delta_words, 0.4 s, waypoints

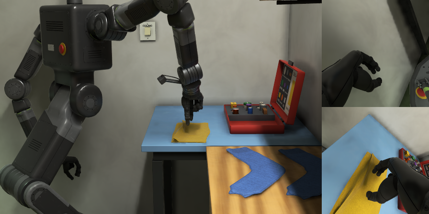R 94 422 1662, 0 100 1, 13 -1 99, 52, tips 15 13 125, 24 80 126, 6 80 125, -10 41 66, -22 39 60. L -434 786 2049, 18 96 21, -63 28 -72, 16, tips 15 -31 124, 23 -62 125, 7 -63 125, -10 -40 66, -21 -39 59. Base. Camera 1274, -1 22 98, 100 2 0

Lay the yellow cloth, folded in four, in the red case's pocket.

R down 35 tipaway 0 close 1i499500500m500500500r500500499l500500500 L away 1 open 1t500500501i500500499m500499500r500500500l500500500
